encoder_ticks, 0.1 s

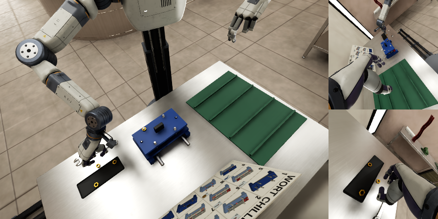R joints 64 56 -92 88 39 -78 114, 556 -434 56, -1 1 -100, 40 -92 -1, 15, tips 17 26 107, 17 68 108, 6 44 74, -10 40 66, -21 39 60. L joints 107 83 -95 129 114 -64 -25, 388 243 347, 0 0 -100, -37 93 0, 70, tips 15 -5 125, 24 -89 125, 6 -89 125, -10 -40 66, -22 -40 59. Torso joints 839. Base. Camera 898 -171 745, -57 9 -82, 29 95 -10
2774,2688,1000,3048,2488,1165,3341,15,17,26,107,17,68,108,6,44,74,-10,40,66,-21,39,60,3260,2993,970,3511,3340,1324,1766,70,15,-5,125,24,-89,125,6,-89,125,-10,-40,66,-22,-40,59,839,0,0,2048

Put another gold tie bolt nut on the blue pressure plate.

2755,2692,999,3001,2475,1231,3308,15,17,26,107,17,69,108,6,44,74,-10,40,67,-22,39,59,3260,2994,970,3510,3341,1324,1765,70,15,-5,125,24,-90,125,6,-90,125,-10,-40,66,-22,-40,59,839,0,0,2048
